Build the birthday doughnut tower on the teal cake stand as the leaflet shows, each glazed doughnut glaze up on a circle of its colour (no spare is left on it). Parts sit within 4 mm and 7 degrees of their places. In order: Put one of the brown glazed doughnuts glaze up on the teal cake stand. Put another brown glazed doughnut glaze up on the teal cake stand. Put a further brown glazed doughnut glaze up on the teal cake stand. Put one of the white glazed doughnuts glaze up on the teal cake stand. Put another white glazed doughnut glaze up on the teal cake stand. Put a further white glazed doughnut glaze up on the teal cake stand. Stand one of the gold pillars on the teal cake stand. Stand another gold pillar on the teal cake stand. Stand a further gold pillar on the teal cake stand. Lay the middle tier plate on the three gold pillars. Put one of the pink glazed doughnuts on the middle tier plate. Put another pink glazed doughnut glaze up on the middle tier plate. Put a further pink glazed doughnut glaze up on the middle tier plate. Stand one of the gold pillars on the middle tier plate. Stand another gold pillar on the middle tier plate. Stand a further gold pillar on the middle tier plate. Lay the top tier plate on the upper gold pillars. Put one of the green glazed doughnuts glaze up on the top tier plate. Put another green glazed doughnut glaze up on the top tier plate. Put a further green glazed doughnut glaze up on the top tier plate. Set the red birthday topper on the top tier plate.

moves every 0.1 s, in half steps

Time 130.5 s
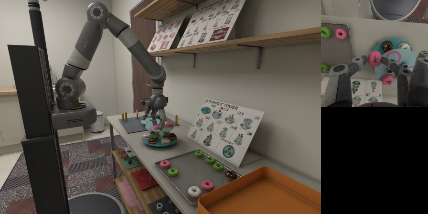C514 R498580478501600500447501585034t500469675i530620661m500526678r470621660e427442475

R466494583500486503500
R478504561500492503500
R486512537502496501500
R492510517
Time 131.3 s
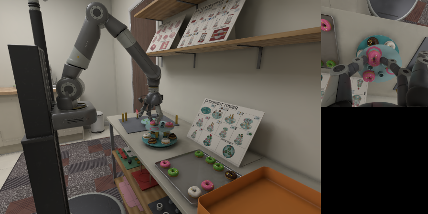C514 R492580492500600500441500580034t500469675i530620662m500526678r470621660e425441478

R501520498
R503526500
R500526500e511508511
R500524500
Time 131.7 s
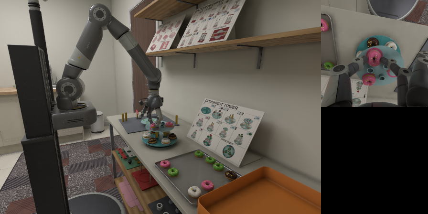C514 R492585492500600500441500581034t500469675i530620662m500526678r470621660e428443480

R500520500
R500512500
R500506500
hold
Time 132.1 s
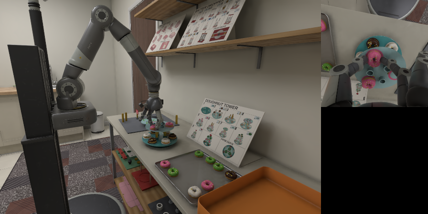C514 R492587492500600500441500581034t500469675i530620662m500526678r470621660e430444481

hold
Rt500500501i500505496m500501500r500501499
Rt500496500m500506500r500502499
Rt500491500i500505496m500511500r500503498
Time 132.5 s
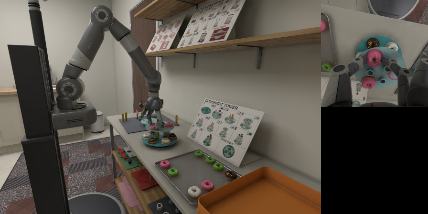C514 R492587492500600500441500580039t500467676i530623658m500529678r470623658e430444481

Rt500490500m500512500r500502498
hold
Rr500501499
Rr500505496
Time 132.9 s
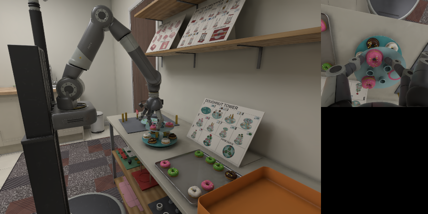C514 R492587492500600500441500581057t500459676i530623658m500539678r470621660e430444481

Ri500502498r500505496
R500492500r500502498
R500476500
R505462491
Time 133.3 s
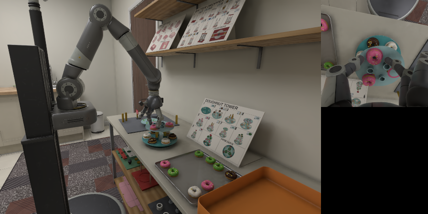C514 R492583492500600500441500580058t500459676i530623659m500539678r470623659e428443480

R513456477500504500500r500502498
R529464456499510502500i500503497r500503497
R544478430499520502500
R554494413500528500500
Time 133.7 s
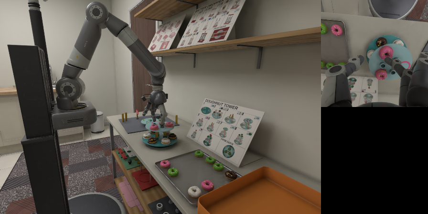C514 R500576480500600500450500587058t500459676i530623659m500539678r470622659e426441476

R559506407500532500500
R559512407500532500500
R558518408500532500500
R558522408498532499500
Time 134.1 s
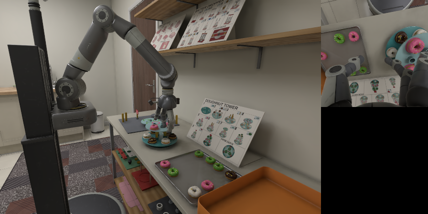C514 R513579459499600500473499596058t500459676i530622659m500539678r470622659e437447471

R556524407498532499500
R557526410498532499500e551538479
R555528409498532499500e553542477
R557530410500532497500e552546472
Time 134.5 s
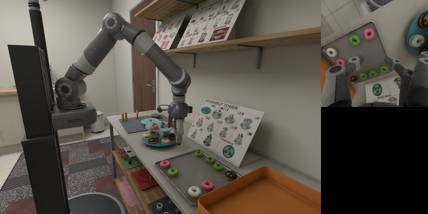C514 R525584439499600500498500600058t500459676i530622659m500539678r470622659e449456466

R557532410500532497500
R556534412498532499500
R556536412498532499500
R556538412500532497500
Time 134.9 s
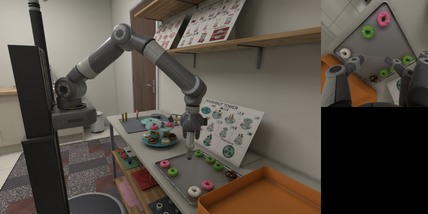C514 R538592419499600500523500597058t500459676i530622659m500539678r470622659e462469458

R556540412500534497500
R552542416500530497500
R549544424500524497500
R539542439500516497500
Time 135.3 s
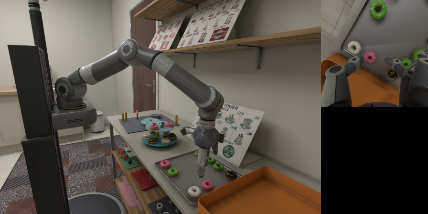C514 R549601401499600501543500590058t500459676i530622659m500539678r470622659e471488447

R526536460498508499500
R513524480
hold
R500502500500500497500
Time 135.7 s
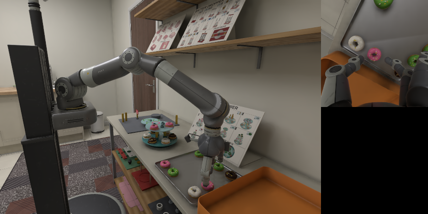C514 R551605397499600500545500590058t500459676i530622659m500539678r470622659e474496443

hold
hold
R502514501
R503524502
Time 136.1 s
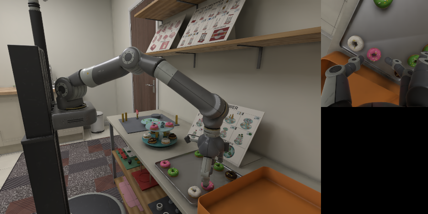C514 R551605397500600500545500589058t500459676i530622659m500539678r470622659e474496443

R504534501
R503536500
R499534502
R500526500e502508507
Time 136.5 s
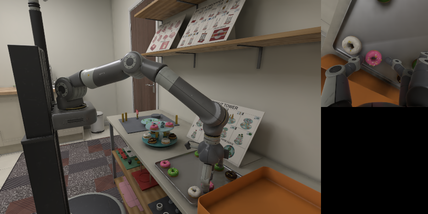C514 R552613397500600500545500589058t500459676i530622659m500539678r470622659e475501442

R500516500
hold
hold
Rt500504500i500502498m500496500r500503497
Rt500505500m500490500
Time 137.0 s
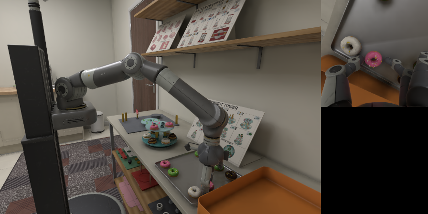C514 R552614397500600500545500590055t500459676i530622660m500538678r470622660e476502442

Rm500495500
Rt500505500m500496500r500503497
Rt500505500m500497500
Rt500505500
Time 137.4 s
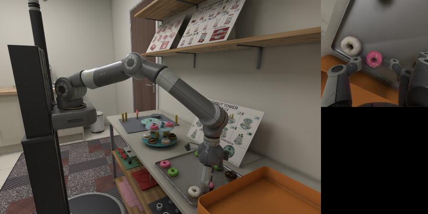C514 R552614397500600500545500589045t500464676i530621660m500532678r470621660e476502443

Rt500501500m500499500
Rt500504499i500501499m500496499r500502498
Ri500499501m500496499r500499500
Ri500498502r500498501
Ri500498502m500497500r500499501
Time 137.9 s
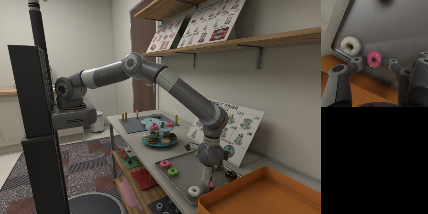C514 R552614397500600500545500589039t500467675i530619662m500529677r470615665e476502443

Ri500498502r500501499
R500500500t500502500
R500488500t500503500m500497500r500501499
R499472502i500499500r500498501
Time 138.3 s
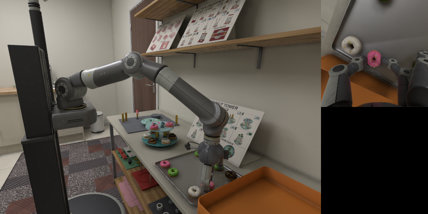C514 R552613397500600500545500589036t500468675i530617664m500527678r470617664e476501443

R494464511t500503500r500496503
R489462524i500498501
R479460547500502500500i500497502r500498501
R467460568500504500500i500499501r500501499
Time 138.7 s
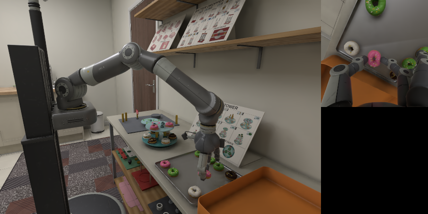C514 R548603405501600500546500589033t500470675i530614665m500526678r470612667e473491447

R461460581499506502500i500501499m500499500r500503497
R458464587499506502500i500503498r500505496
R457466588500506500500i500504497r500505497
R457468588502508501500i500504497r500504497e462440562
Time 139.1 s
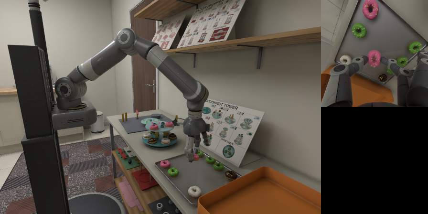C514 R539595424502600500550500587033t500470675i530617663m500526678r470619662e465474460

R457470588500508503500r500503498
R459472589500508503500i500503498r500502498
R458472591500506503500r500505496
R456474590500506503500i500501499m500499500
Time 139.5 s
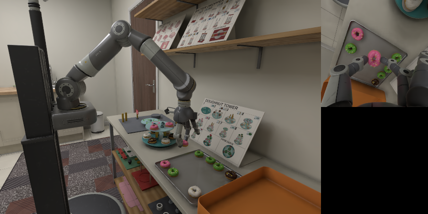C514 R529588444501600500555500584033t500470675i530621660m500526678r470620662e456463473

R456476590500508503500i500502498r500504496
R458476591502508501500
R458476591500506500500
R456478590499506502500
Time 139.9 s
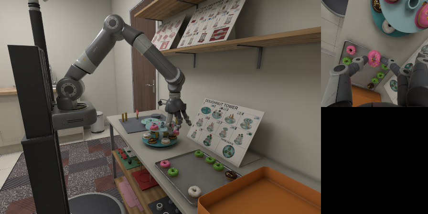C514 R520582464501600499559500581033t500470675i530620661m500526678r470618663e445454482

R458480591500508503500e451472541
R458482591502508501500e451474538
R456482593502506501500
R455484591500506503500
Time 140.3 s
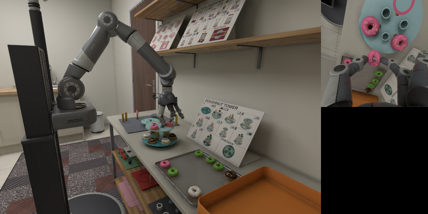C514 R512578482501600500563499577033t500470675i530620661m500526678r470618663e434448490

R455486591499508502500r500506495
R456490593500508500500
R456492593502506501500
R458498591502506501500
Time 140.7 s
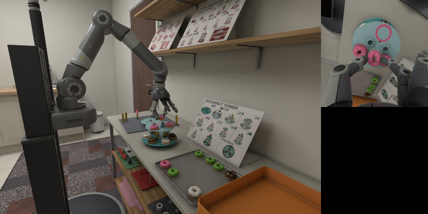C514 R502575502501600500568500574033t500470675i530620661m500526678r470622659e425445495

R460508585502506501500
R464518576
R475524552
R488526526500500500500
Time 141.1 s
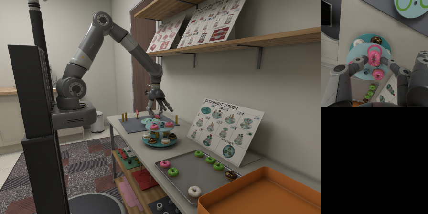C514 R494579519500600500570500572033t500470675i530620661m500526678r470623658e422445501

R495518506
hold
R500502500
hold
R500504500
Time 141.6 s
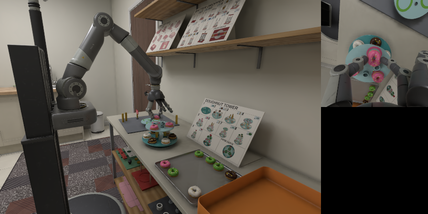C514 R494580519500600500570500572033t500470675i530620661m500526678r470623658e422446502

R500516500
R501528498502502501500
R501534498e512512514
R501532498500500500500
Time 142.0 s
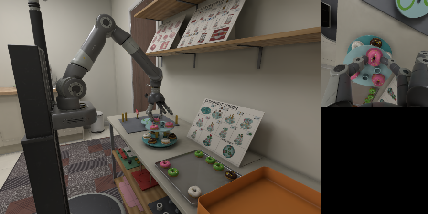C514 R494585519500600500571500571033t500470675i530620661m500526678r470623658e425448504

R499520502
hold
hold
Rt500500501i500505496m500500499
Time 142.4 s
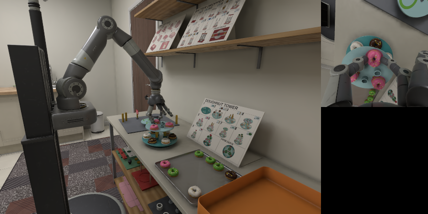C514 R494587519500600500570500571033t500470675i530620661m500526678r470623658e426449505

Rt500497500m500503500
Rt500492500m500509500r500501499
Rt500489500m500512501
Ri500501499m500510500
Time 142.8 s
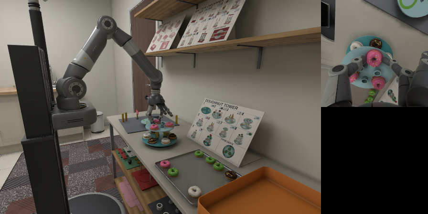C514 R494587519500600500570500571046t500464676i530624657m500534678r470623659e426449505

Rr500502498
hold
hold
R500500500r500503497
R500488500
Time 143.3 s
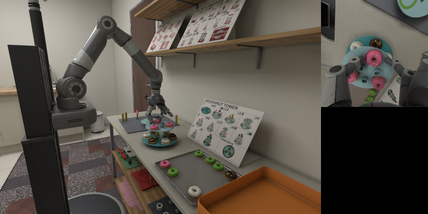C514 R494587519500600500570500571057t500459676i530625657m500539678r470623659e426449505

R502474501
R505466509500498500500
R513468523500494500500
R526478545499484502500
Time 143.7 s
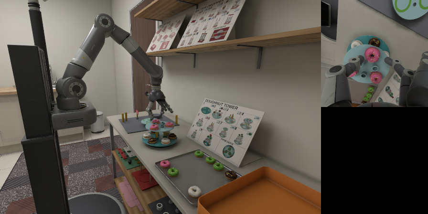C514 R495580522500600500569500573057t500459676i530625657m500539678r470622659e423447503

R537486564499474502500
R543496571500468500500
R545500573500464500500
R543504571500464500500
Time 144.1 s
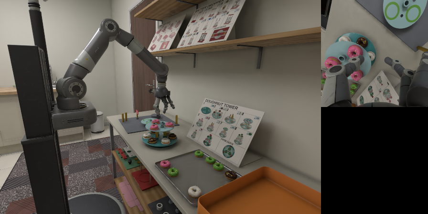C514 R504578537499600499550501587057t500459676i530625657m500539678r470622659e429453509

R543506571501464498500
R542508573503464500500
R542508573503464500500
R543512571501466498500
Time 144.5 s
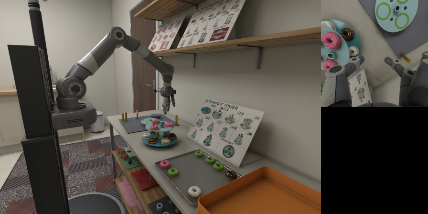C514 R513579551499600500527501596057t500459676i530625657m500539678r470622659e437462515

R542512570501466498500
R542514570501464498500
R543516571501464498500
R543520571501464498500
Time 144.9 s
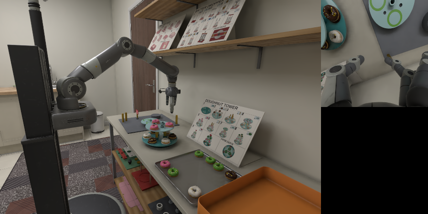C514 R523581568499600499496501600057t500459676i530625657m500539678r470622659e446476521

R542522570501464498500
R540524566501468498500
R536526561503474500500
R526528545503484500500
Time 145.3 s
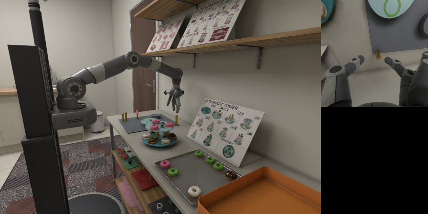C514 R532586583499600499472500596057t500459676i530625657m500539678r470622659e455496527

R516528528501492498500
R507516513
hold
hold
